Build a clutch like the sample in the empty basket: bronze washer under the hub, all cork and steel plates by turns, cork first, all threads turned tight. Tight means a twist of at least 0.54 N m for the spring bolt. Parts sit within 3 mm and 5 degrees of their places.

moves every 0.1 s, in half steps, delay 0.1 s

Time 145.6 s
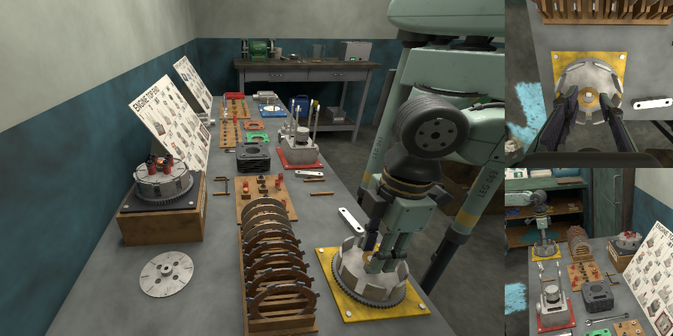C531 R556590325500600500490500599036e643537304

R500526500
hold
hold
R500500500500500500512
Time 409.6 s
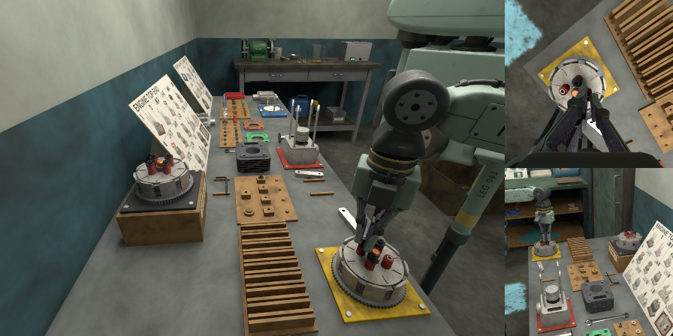C531 R551582329500600500418500557005e635536301

R501498502500616500500e501498502
R501500502500614500500e503500500
R503500500500614500500e504496502
R502500499500618500500e504496502
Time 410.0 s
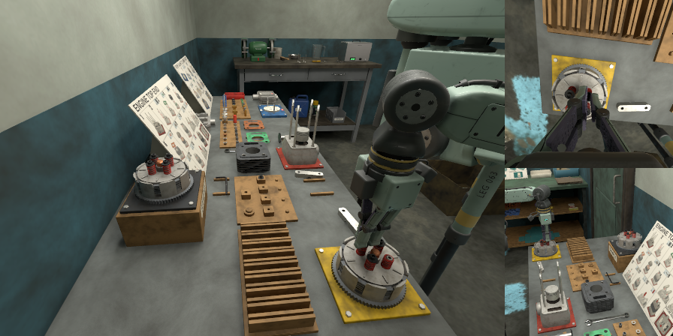C531 R551582329500600500490500599005e636536301

R502500499500616500500e501500502
R502500499500616500500e500504500
R502500499500618500500e499506498
R502500499500618500500e501496502
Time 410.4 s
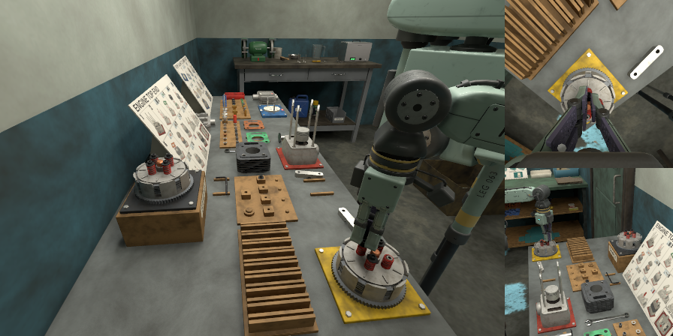C531 R551582329500600500569500572005e636536302

R502500499500616500500e500502500
R502500499500616500500e500496503
R499500498500618500500e500498500
R499500498500618500500e500498500
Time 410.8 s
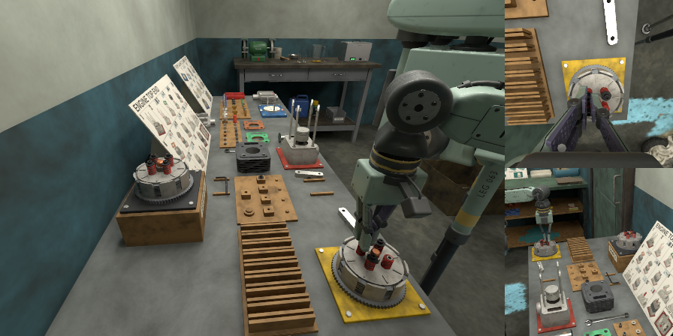C531 R552582329500600500600500493005e636536302

R499500498500616500500e499504498
R499500498500616500500e499504498
R500500500500598500500e495512497
R500500500500552500500
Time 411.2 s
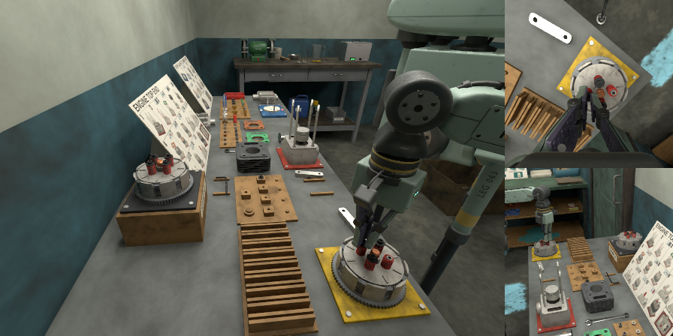C531 R551582328501600500558500418005e636536301

hold
hold
R500500500500500500510
R500500500500500500506
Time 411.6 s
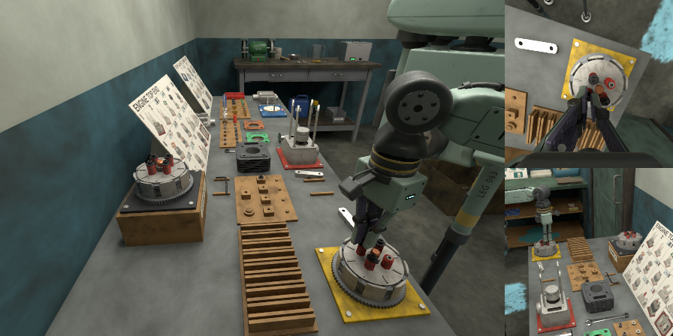C531 R551582328500600500538500407005e636538301

hold
hold
R500498500500498500500
R500494500500462500500e505478506
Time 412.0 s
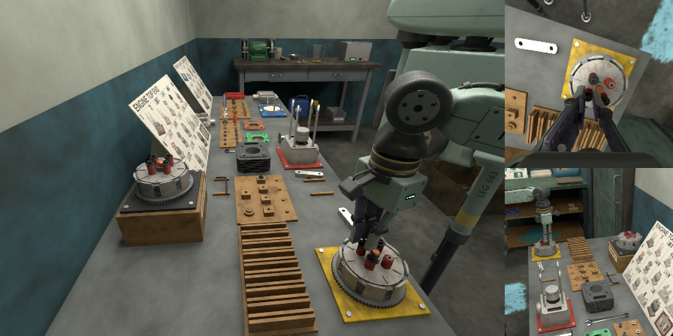C531 R551582328500600500538500407012e636538301

R501490502500414500500e513452515
R501492502500390500500e515442521
R501496502500386500500e515442524
R501500502500386500500
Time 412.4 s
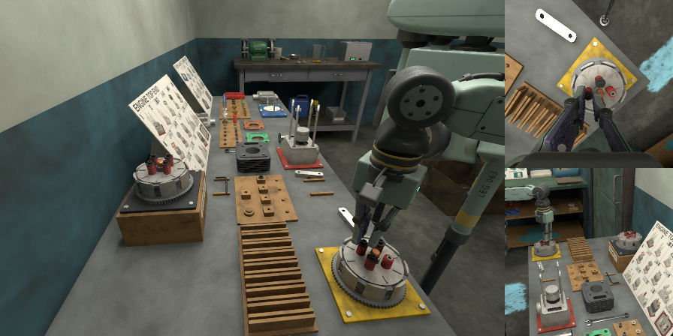C531 R551580328500600500579499439012e637530304

R501500502500386500500e508474512
R501500502500382500500e501496502
R500500500500386500500e501496502
R498500501500384500500e502500499
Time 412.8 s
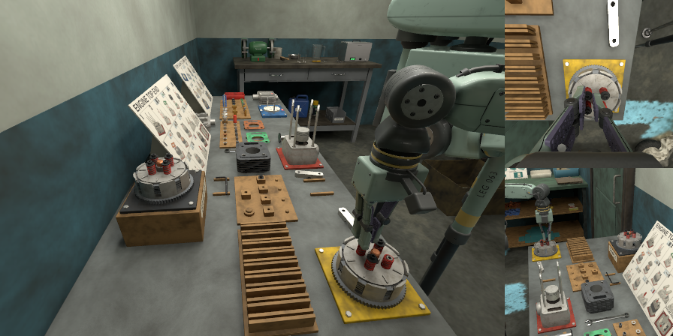C531 R552580329501600500598499521012e639523307

R498500501498384501500e499502498
R498500501498384501500e500500500
R498500501500386500500e497506497
R498500501500384500500e499500498
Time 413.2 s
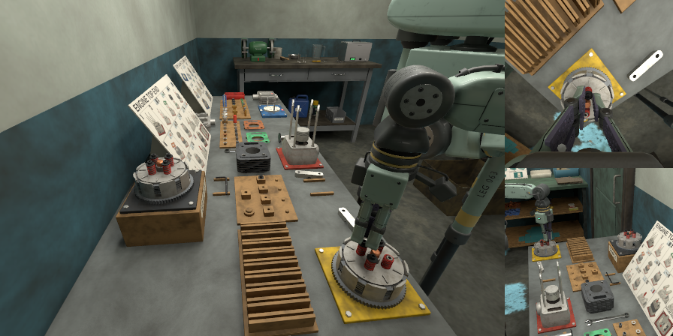C531 R551580329500600499547500589012e639523307

R497500500500384500500e500496500
R499500498500386500500e499506496
R499500498500386500500e500498500
R497500500500384500500e500496500
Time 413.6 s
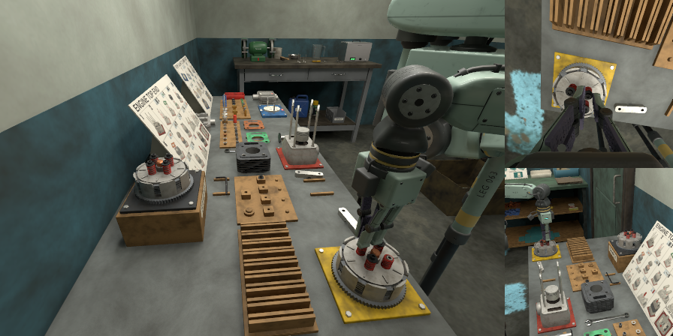C531 R551580329501600500462501593012e638523306

R498500501500382500500e499508496
R499500498500386500500e500500500
R500500497500384500500e503500500
R500500497498386501500e503494503
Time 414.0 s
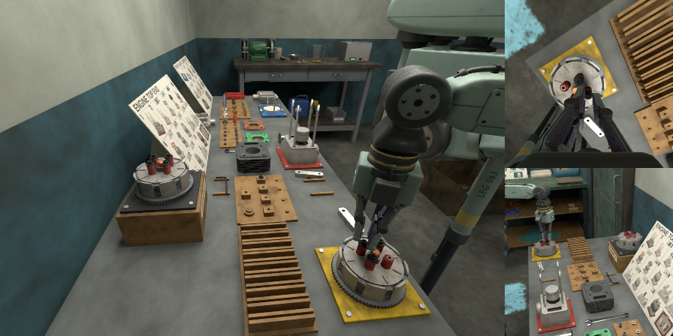C531 R551580329501600500405501530012e638523306

R499500498498386501500e503494503
R500504500500384500500
R502510499500388500500e507486508
R502508499500424500500e503508497
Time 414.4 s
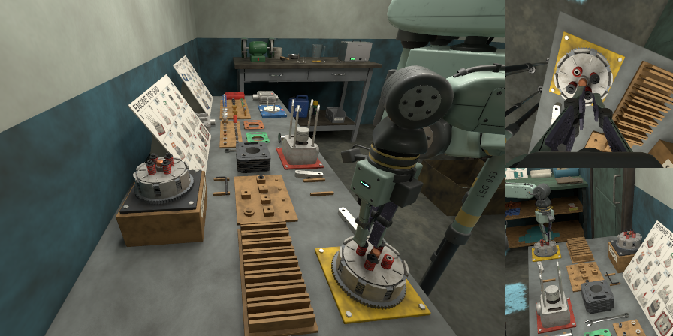C531 R551581329501600500416501446012e638520308

Re500512494
R500500500500494500500
hold
hold
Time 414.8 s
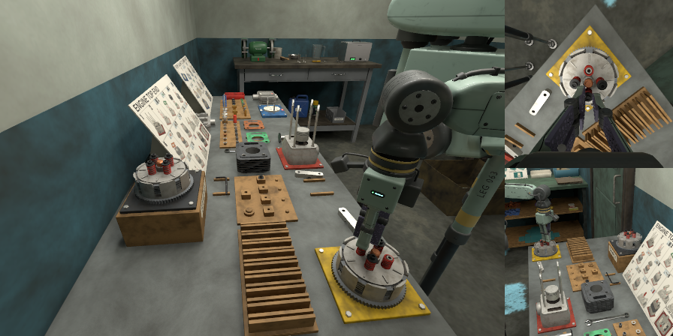C531 R551582328501600500439500421012e638521307

R500500500500502500488
hold
hold
hold
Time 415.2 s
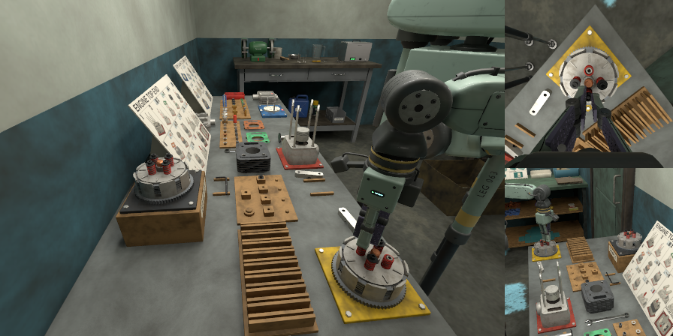C531 R551582328501600500438500421006e639521307

hold
R500500500
R500500500500502500500
R500500500500536500500
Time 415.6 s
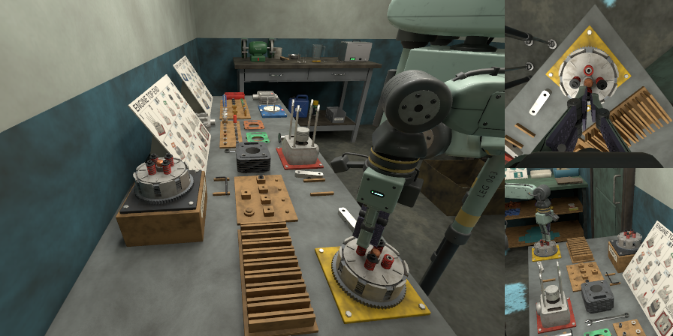C531 R551582328501600500438500422005e638521307

R500500500500578500500
R500500500500600500500
R498500501500606500500e487552479
R498500501500606500500
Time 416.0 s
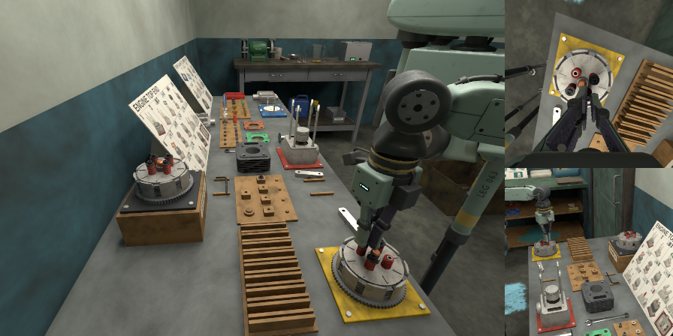C531 R551582328500600500405500468005e637529304

R500500500500608500500e491532489
R500500500500608500500e496506498
R501500502499606498500e497498500
R501500502499606498500e499500498
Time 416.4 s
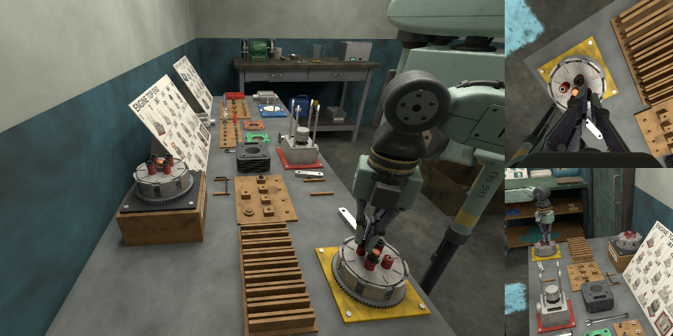C531 R551582329500600500412500548005e636536301

R500500500500606500500e500500500
R500500500500604500500e503498500
R502500499500606500500e500502500
R502500499500608500500e503502500
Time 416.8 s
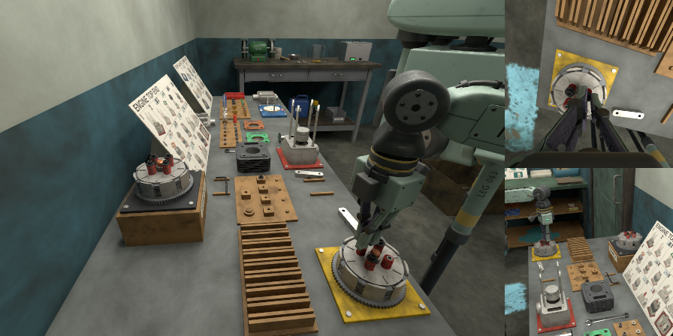C531 R551582329500600500473500596005e636536301

R502500499500608500500e500502500
R502500499500606500500e500502500
R502500499500606500500e504488505
R502500499498606501500e503496503
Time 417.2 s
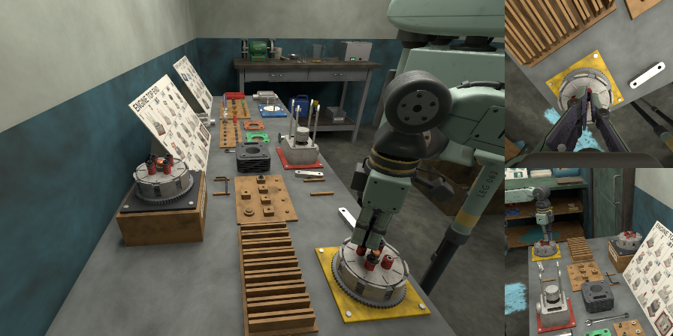C531 R551582329500600501551499586005e636537301

R502500499498608501500e500496503
R500500500500606500500e499504498
R500500500500606500500e501496502
R500500497500608500500e499506498
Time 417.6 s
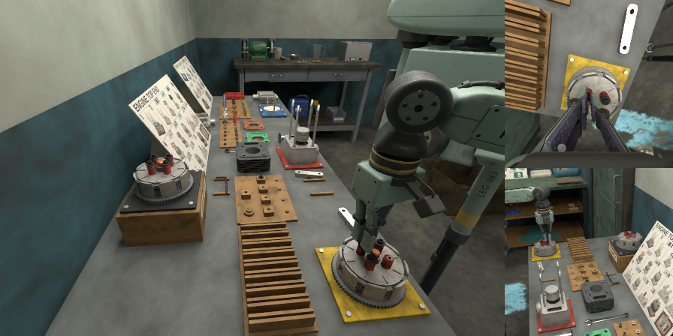C531 R551582329500600500598500521005e636536302

R500500497500606500500e500500500
R499500498500606500500e499504498
R499500498500604500500e500498500
R500500500500572500500e503490503
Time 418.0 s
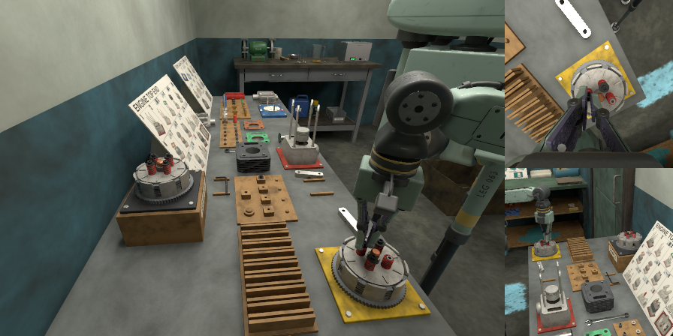C531 R551582328500600500583500445005e636536301

R500500500500528500500
hold
hold
R500500500500500500514
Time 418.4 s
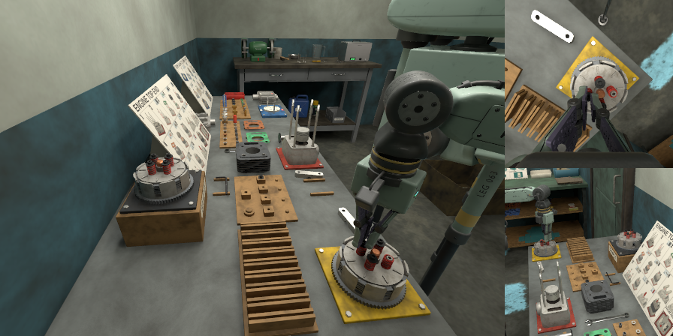C531 R551582328501600500569500428005e636535302

hold
hold
hold
hold
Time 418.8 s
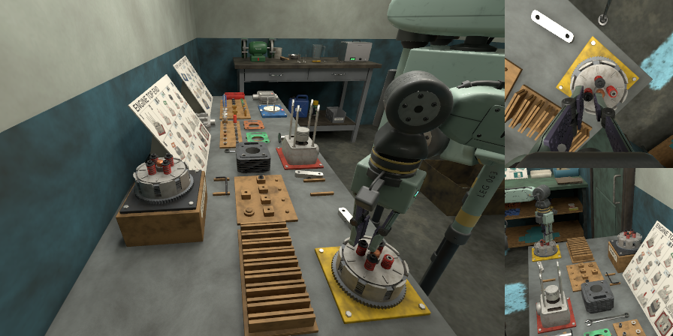C531 R551582328501600500569500428020e636535302

hold
R498500501
R490488519
R477472544500496500500e465464496
R462474572498466501500e440434501
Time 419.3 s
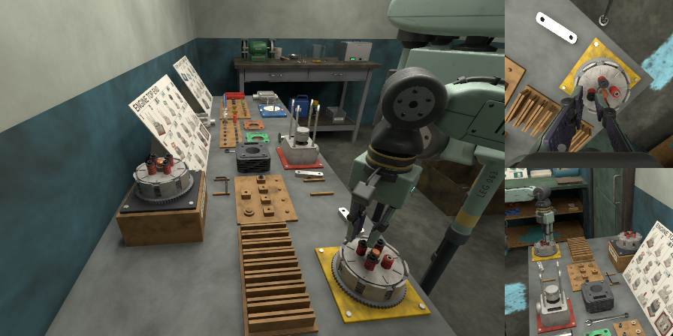C531 R550580331501600500570500428020e635535301

R452486594500426500500e423410511
R447496604502404499500e412398523
R445500605500398500500e404400535
R445504602501400502500e393442523
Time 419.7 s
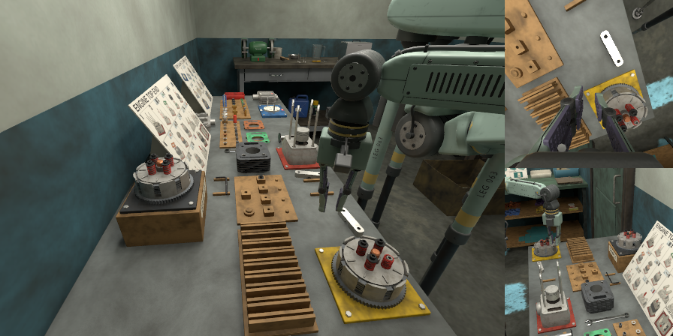C531 R539577351501600499597499476020e618516304

R446508599503402503500e378498502
R446514597501404502500e364532495
R448520592501408502500e362546505
R446524594501406502500e359558513
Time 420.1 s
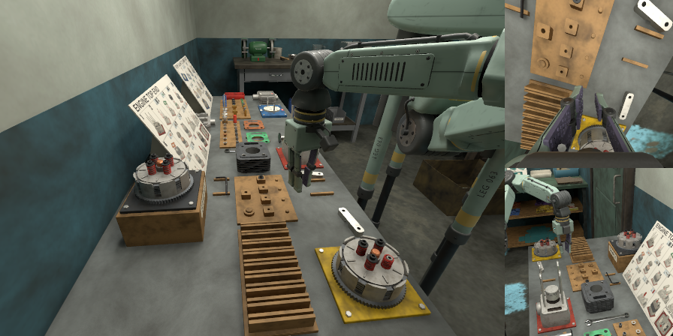C531 R527579372501600499589500546020e591511307

R444526598501402502500e353568529
R444526598501402502500e366558544
R446526594501400502500e388536557
R451524587501408502500e409520560
